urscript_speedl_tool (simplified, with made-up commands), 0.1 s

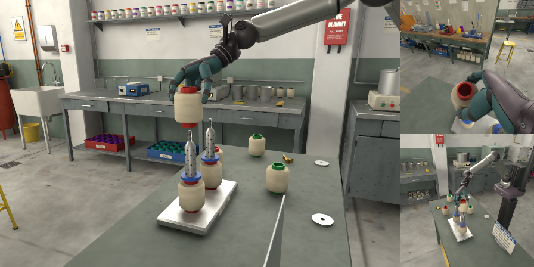R -30 111 717, -18 80 -58, -95 1 30, 65, tips 15 7 124, 24 88 125, 6 87 125, -10 42 56, -22 42 51. Base. Camera 456, 0 28 96, 100 1 0

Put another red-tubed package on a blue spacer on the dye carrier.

speedl(in_tool([-0.058, -0.003, 0.069, 0.03, -0.01, 0.03]), a=5)
rq_move(121)
set_thumb([0.000, 0.000, 0.000])
set_index([0.000, 0.000, 0.000])
set_middle([0.000, 0.000, 0.000])
set_ring([0.000, 0.000, 0.000])
set_little([0.000, 0.000, 0.000])
set_base([0.000, 0.000, 0.00])
